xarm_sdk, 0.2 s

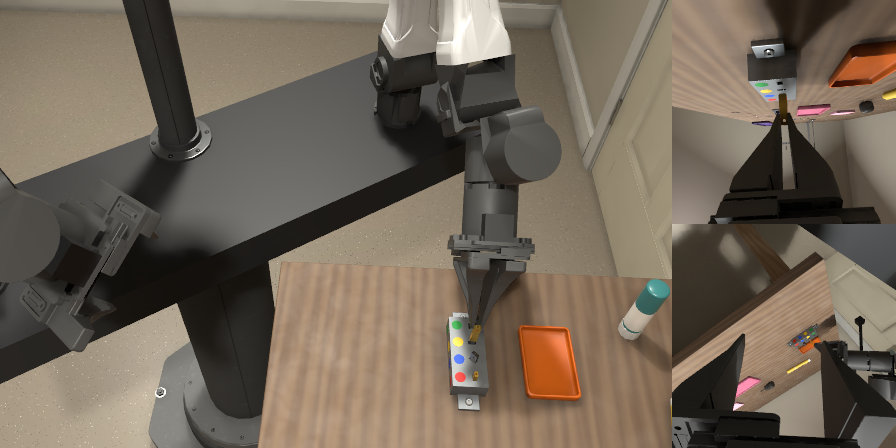R 243 -145 186, 16 56 -81, -39 79 47, 75. L 407 176 60, 67 -45 -59, 55 83 -1, 7. Camera 652 -153 708, -53 31 -79, 50 86 0
right.set_servo_cartesian([243.2, -144.6, 186.2, 150.1, 20.2, -164.8])
right.set_gripper_position(850)
left.set_servo_cartesian([406.8, 175.7, 60.1, -179.1, 53.5, 147.2])
left.set_gripper_position(78)

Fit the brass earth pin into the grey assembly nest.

right.set_servo_cartesian([243.1, -144.6, 186.2, 150.1, 20.2, -164.8])
left.set_servo_cartesian([407.2, 175.6, 57.7, -178.9, 53.3, 147.4])
left.set_gripper_position(45)
